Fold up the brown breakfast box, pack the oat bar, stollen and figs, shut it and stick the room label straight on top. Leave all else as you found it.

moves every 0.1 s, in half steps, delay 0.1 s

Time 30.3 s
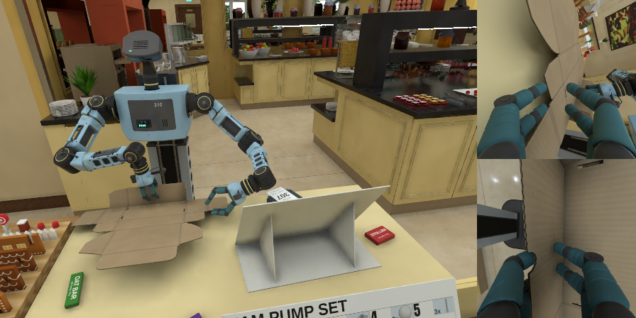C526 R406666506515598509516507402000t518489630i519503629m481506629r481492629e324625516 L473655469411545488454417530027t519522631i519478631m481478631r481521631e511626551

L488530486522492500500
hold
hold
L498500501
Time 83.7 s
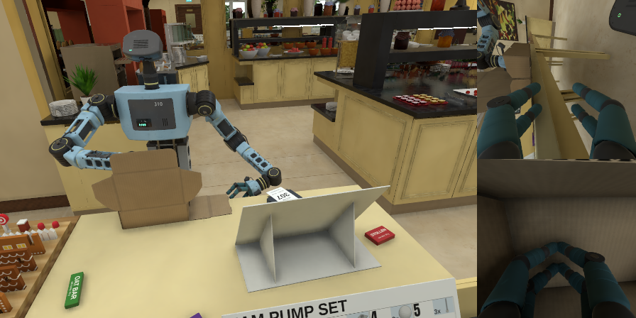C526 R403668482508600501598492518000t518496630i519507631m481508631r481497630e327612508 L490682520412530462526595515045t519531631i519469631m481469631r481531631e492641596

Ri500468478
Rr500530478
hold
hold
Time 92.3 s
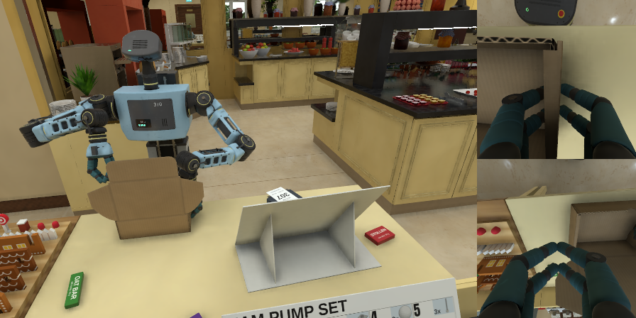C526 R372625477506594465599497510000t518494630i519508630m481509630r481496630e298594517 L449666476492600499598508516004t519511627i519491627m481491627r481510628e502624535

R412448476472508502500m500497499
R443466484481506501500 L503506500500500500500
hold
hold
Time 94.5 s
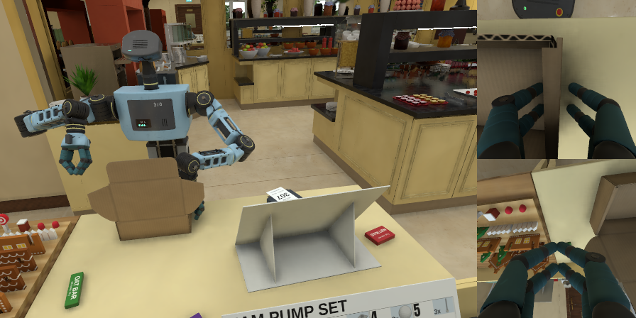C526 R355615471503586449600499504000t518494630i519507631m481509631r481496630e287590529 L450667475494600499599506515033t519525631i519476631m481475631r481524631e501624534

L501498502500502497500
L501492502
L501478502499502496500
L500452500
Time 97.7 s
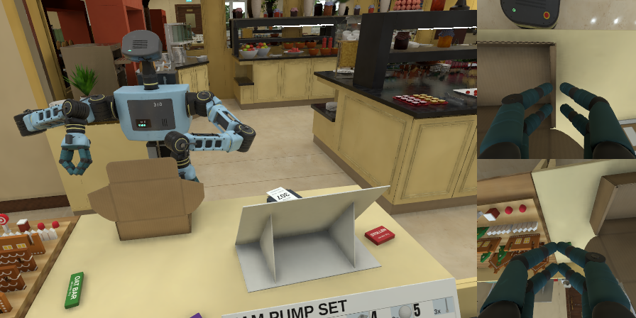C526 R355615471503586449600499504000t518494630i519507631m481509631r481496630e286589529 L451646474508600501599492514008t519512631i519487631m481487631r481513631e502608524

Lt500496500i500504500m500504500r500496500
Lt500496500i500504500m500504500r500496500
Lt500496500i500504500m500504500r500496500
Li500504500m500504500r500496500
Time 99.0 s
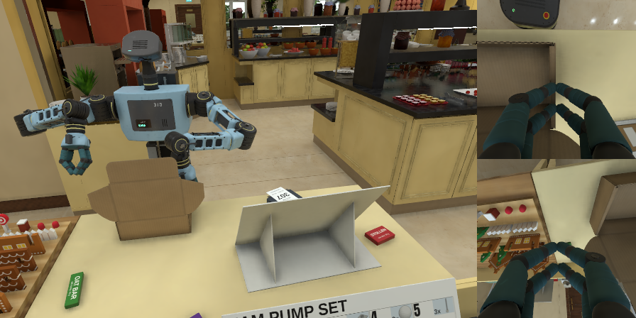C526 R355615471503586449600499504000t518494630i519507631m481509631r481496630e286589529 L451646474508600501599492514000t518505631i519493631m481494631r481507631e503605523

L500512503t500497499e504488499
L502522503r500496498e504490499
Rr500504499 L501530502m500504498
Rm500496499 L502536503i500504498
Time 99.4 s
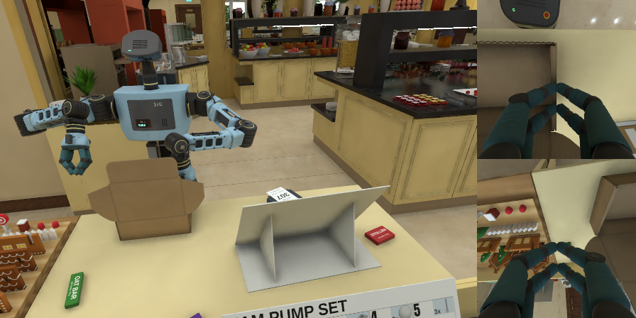C526 R355615472503586448600499504000t518494630i519507631m481509630r481496630e286589529 L451647474508600501599492514000t518506631i519494630m481494631r481507631e504603523

L504536502t500497498i500502499
hold
Rr500503498 L507530503t500496498m500500501
Lt500492497i500503500m500503500r500489496
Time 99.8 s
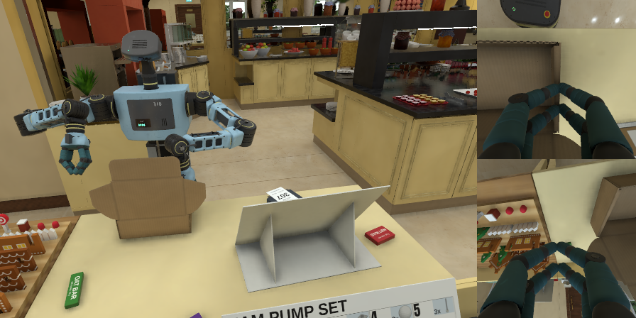C526 R355615472503586448600499504000t518494630i519507631m481509631r481496631e286589529 L450648474508600500599493514000t518509631i519498627m481498628r481509632e504603523

hold
hold
L507496503
L512466504t500491497
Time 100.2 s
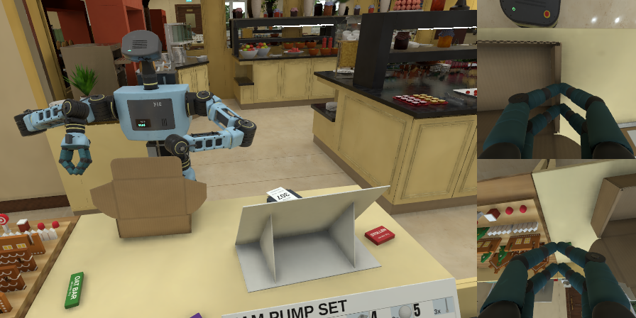C526 R355615472503586448600499504000t518494630i519507631m481509631r481496630e287589529 L451649474508600500599492514000t518509631i519498627m481499627r481510632e504603523

L541448506496502501500i500503500
L570440510487504502500t500491497i500508498m500506498r500489495
R500496507498500501500 L601454515482504503500i500510496m500508496r500488494
L615470515480506502500t500491496i500511495m500510496r500487494
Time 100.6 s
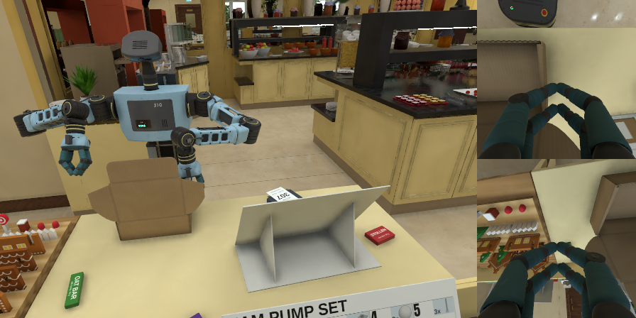C526 R355615471503586449600499504000t518494630i519507631m481509631r481496630e286589529 L458641474507600497599494513000t518506631i519495630m481496630r481508632e508600526

L626480512480506502500t500490495i500512494m500511495r500485493
L627484511480506502500t500489494i500513493m500512494r500484492
L627486511480506502500t500488494i500515493m500513493r500483491
L627486514478506503500t500495497i500506497m500504498r500492496
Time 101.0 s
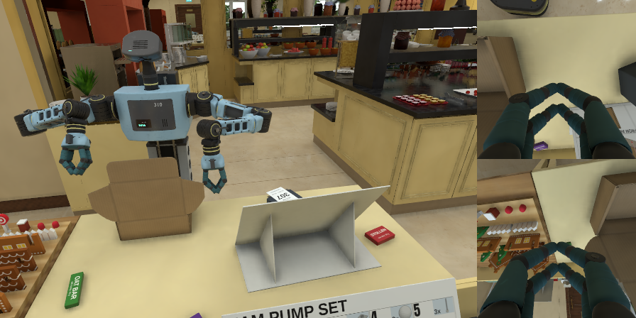C526 R355615471502586448600500504000t518494630i519507631m481509631r481496630e286589529 L479638476505599484599497510000t518506631i519495630m481497630r481507631e521595543

L627486514477506502500t500497499i500502499m500501500r500495498
L624486514477506502500
L610486511481506501500m500501499r500495497
L592488509484504501500t500497498
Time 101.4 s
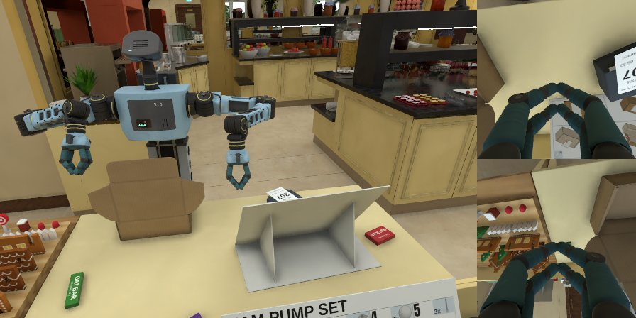C526 R355615471502586448600500504000t518494630i519507631m481509631r481496630e286589529 L501636478502596471600500506000t518507632i519494630m481495630r481508631e528588562

L561492507r500496498
hold
L509498503497500500500
hold
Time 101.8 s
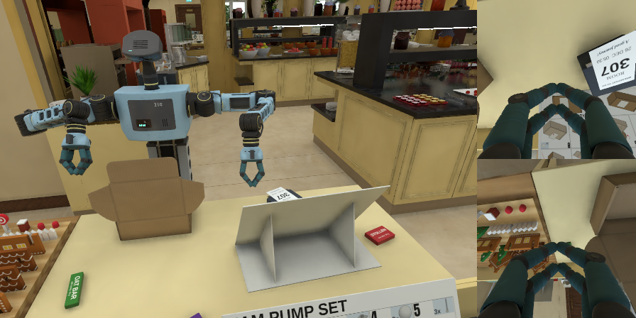C526 R355615471502586448600500504000t518494630i519507631m481509631r481496630e287589529 L511634478501594466600501505000t518507631i519494630m481494630r481507631e529583571

Li500502499
hold
R500496503 L498496501
R498488501e500488500 L498486501e500490497
R498474501e500474500 L498472501e500476497
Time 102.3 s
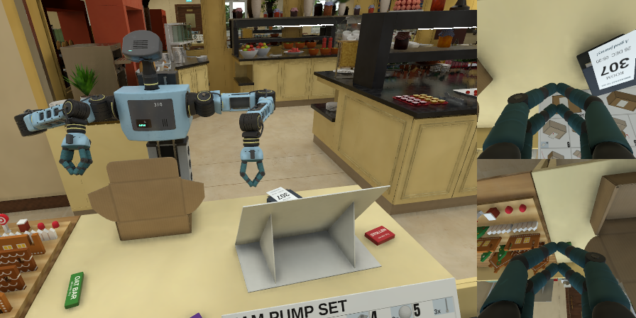C526 R355615471502586448600500504000t518494630i519507631m481509631r481496630e287589529 L511634478501594466600501505000t518507631i519494630m481494630r481507631e529582572

R498458501m500497498e500460500 L500456503e500462497
R498444504e502452496 L498442504e500454497
R500440503e502450496 L498438504e500452497
R500446503e502450499 L498446501e500452497
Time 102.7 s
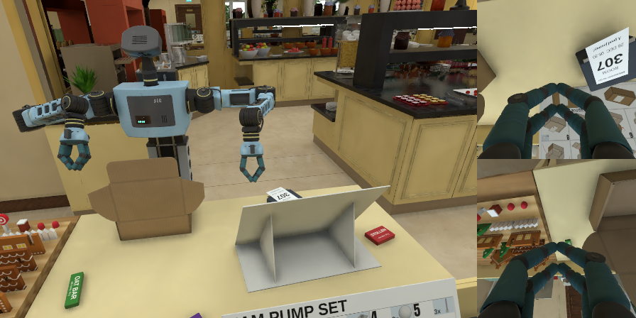C526 R355609471502586448600500504000t518494630i519507631m481509630r481496630e287583529 L511628478501594466600501505000t518507631i519494630m481494630r481507631e529577572

R498446501e502450499 L498448501t500498499e499452496
R498450501e500450500 L498450501e500452497
R498448501e500450500 L498448501e500452497
R500448503e500450500 L500448503e500450497
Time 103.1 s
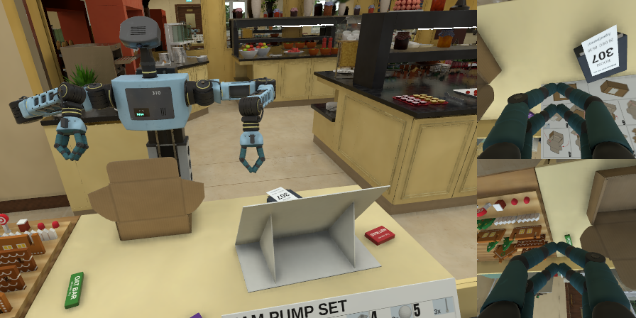C526 R355599471502586448600500504000t518494630i519507631m481509630r481496630e287574528 L511619478501594466600501505000t518507631i519494630m481494630r481507631e529569571

R500448503e500448500 L500448503i500502499e500448497
R500446503e500448500 L500444503e500446497
R498446501e500446500 L500446503e500446497
R497444502e500446500 L498444501e500446497
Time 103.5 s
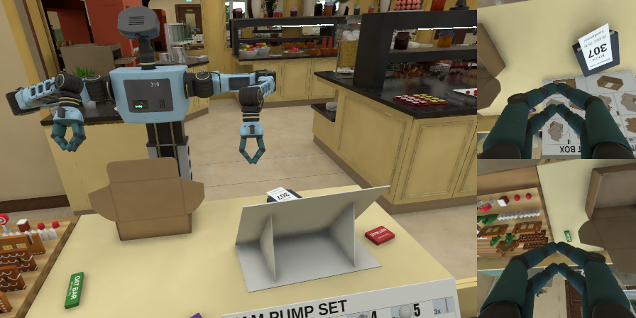C526 R355590471502586448600500504000t518494630i519507631m481509630r481496630e287566528 L511610478501594466600501505000t518507631i519494630m481494630r481507631e529560571

R497444502e500446500 L498444501e500446497
R498448504e500446500 L497448502e500446497
R500460503e498450501 L498458504e500448497
R500476503 L500474503e500464497
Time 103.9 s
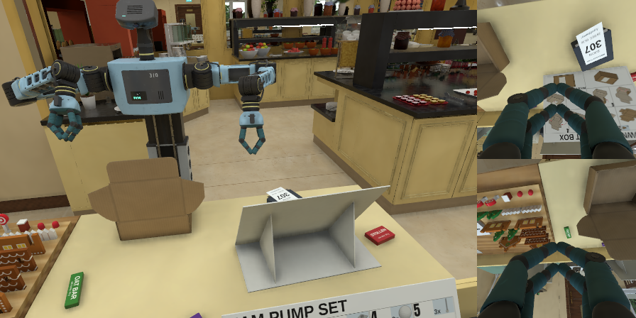C526 R355581471502586448600500504000t518494630i519507631m481509630r481496630e287556529 L511601478501594466600501505000t518507631i519494630m481494630r481507631e529550571

hold
hold
Lt500497499
hold
hold
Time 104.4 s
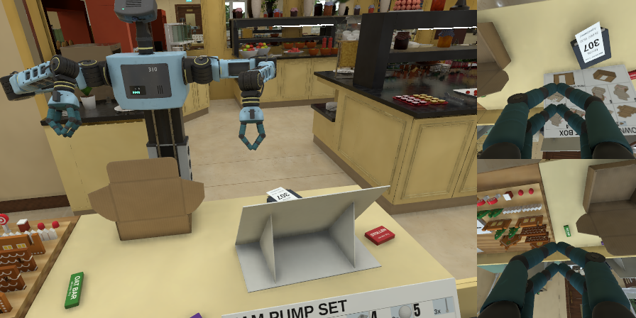C526 R355578471502586448600500504000t518494630i519507631m481509630r481496630e286552529 L511598478501594466600501505000t518507631i519494630m481494630r481507631e529546571

B501500500
B506502501
R498498501 B515506504
L500500497 B525510507
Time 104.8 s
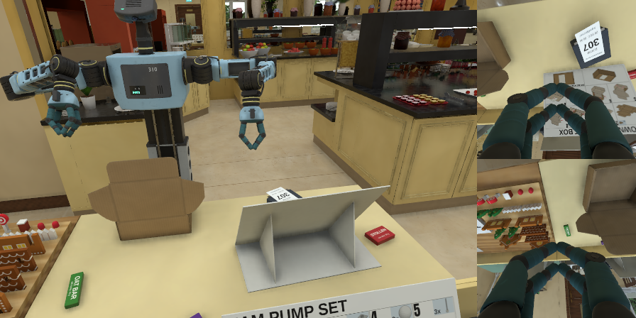C526 R356578470503585448600500505000t518494630i519507631m481509630r481496630e287552528 L511597478501594465600500505000t518507631i519494630m481494630r481507631e530546571

B533514509
B541517511
B547519512
B552520514
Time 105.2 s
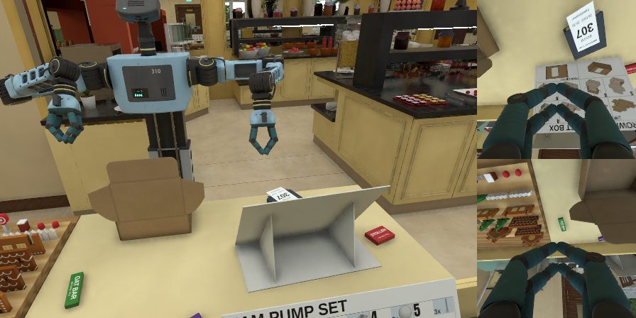C526 R367578453504585448600500508000t518494630i519507631m481509630r481496630e295552512 L522597465502594466600501508000t518507631i519494630m481494630r481507631e536546560

B554522514
B554522514
B552521514
B548520513
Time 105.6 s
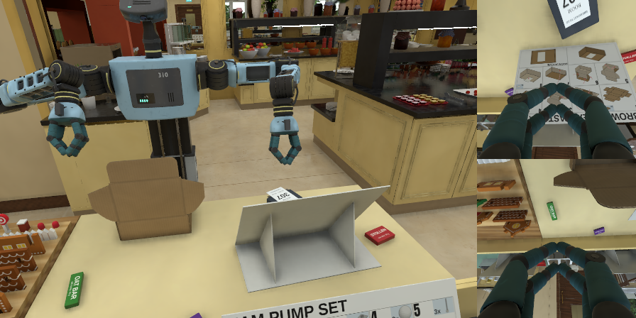C526 R383578429506586449599500512000t518494630i519507631m481509630r481496630e308552485 L537598447504594466599501512000t518507631i519494630m481494630r481507631e547546544

B543518512
B536515510
B528511507
Lt500498499 B518507504
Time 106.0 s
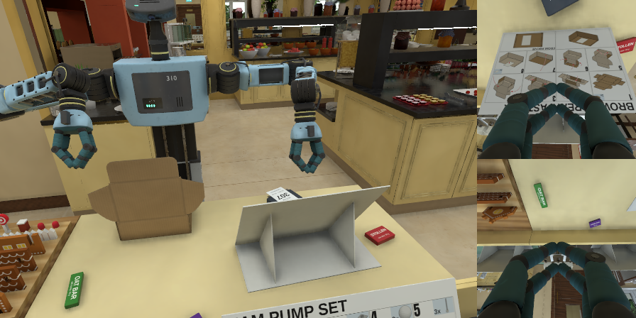C526 R397578411508586449599500515000t518494630i519507631m481509630r481496630e320552463 L550598435505594466599501516000t518507631i519494630m481494630r481507631e557545531

B509503502
hold
hold
hold
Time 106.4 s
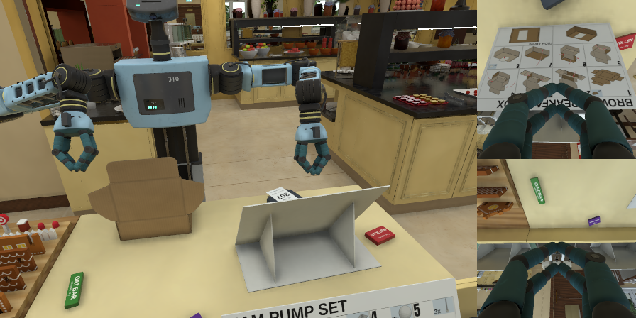C526 R398578408508586449599500516000t518494630i519507631m481509630r481496630e323552458 L552597432505594466599501516000t518507631i519494630m481494630r481507631e560545528

hold
hold
hold
hold
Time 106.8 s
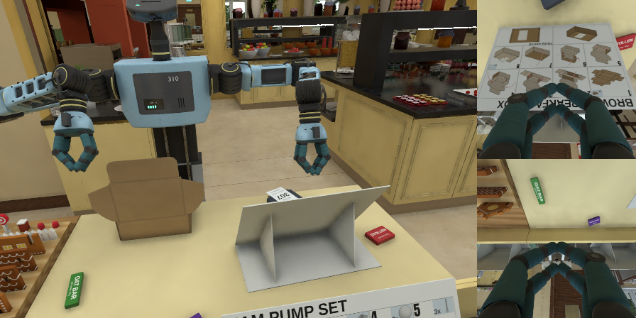C526 R399578408508586449599500516000t518494630i519507631m481509630r481496630e324552458 L552598432505594466599501516000t518507631i519494630m481494630r481507631e560546527

hold
R488530496507498503500t500499500i500498499m500498499r500501499
R481566487515494504500t500489502i500509501m500508501r500490502
R472598481522492504500t500477502i500523501m500521501r500474502
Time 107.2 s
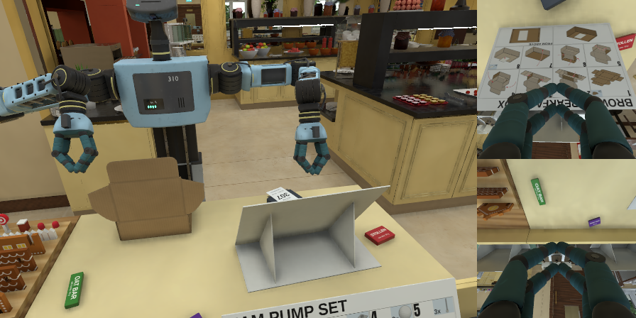C526 R398580408508587451599501516000t518493630i519508631m481510630r481496630e324552458 L552597433505594466599501516000t518507631i519494630m481494630r481507631e560546527

R467612477525492504500t500473501i500528501m500526501r500469501
R462618477526492506500i500521499
R462620477526490506500i500511499r500488499
R464620479527490508500t500497499i500504499m500504499
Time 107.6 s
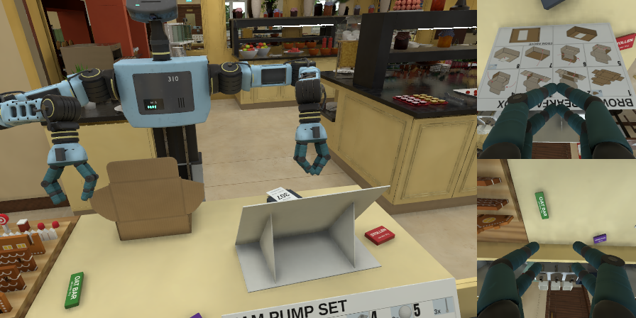C526 R393600403507593465598501521052t518466632i519534632m481533632r481466632e322557460 L552598432505594466599501516000t518507631i519494630m481494630r481507631e560546527

R465622478527490508500 Lt500497499
R466622475527492508500
R464622476526492506500t500501500i500499500m500499500r500501500
R464622476525490507500e533532477
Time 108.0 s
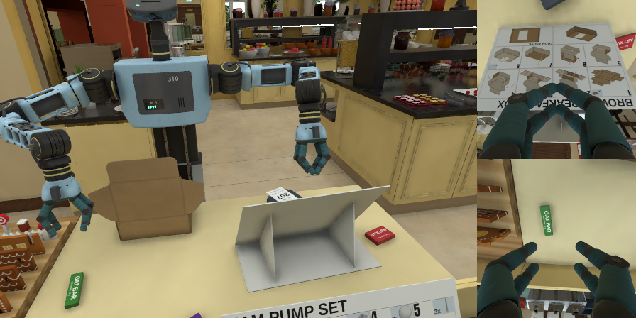C526 R387621399504598481596501527055t518464631i519536631m481536631r481464631e325562459 L552598432505594466599501516000t518507631i519494630m481494630r481507631e560546527

R465620478525490507500
R468606478522492507500
R474588484518494505500
R483556490512496504500
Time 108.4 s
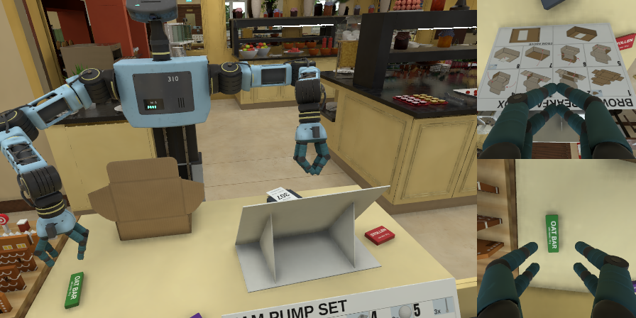C526 R381641396501600496595500532054t518465631i519535631m481535631r481465631e331568455 L552598432505594466599501516000t518507631i519494630m481494630r481507631e560546527

hold
hold
hold
hold
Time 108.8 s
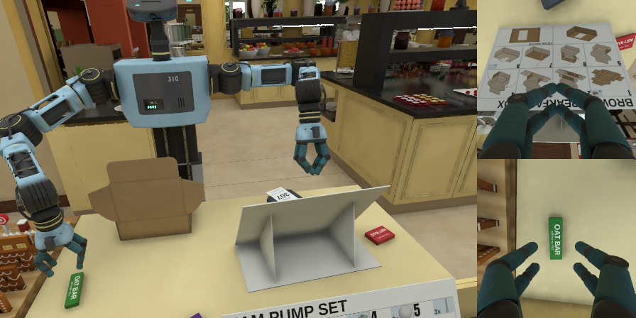C526 R379646395500600501594500533054t518465631i519535631m481535631r481465631e334571453 L552598432505594466599501516000t518507631i519494630m481494630r481507631e560546527

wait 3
Lt500498499
hold
R497498502
hold
hold
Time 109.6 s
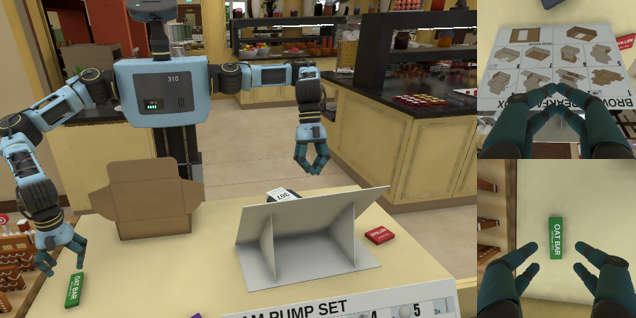C526 R379646395500600500594500533054t518465631i519535631m481535631r481465631e334571453 L552598432505594466599501516000t518507631i519494630m481494630r481507631e560546527

hold
R498526501
R497554500
R499576498
R498582497
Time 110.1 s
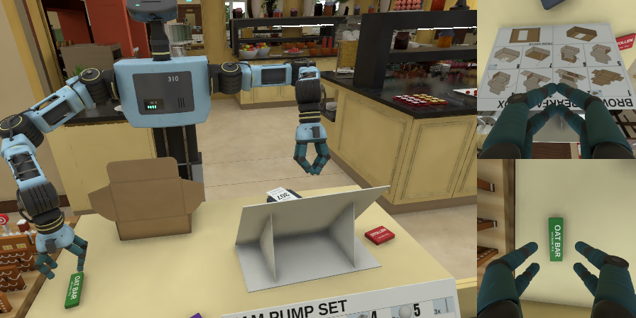C526 R379649395500600501594500533054t518465631i519535631m481535631r481465631e335572453 L552597432505594466599501516000t518507631i519494630m481494630r481507631e560546527

R497574500
R497560500497500500500
R498550501
R498544501
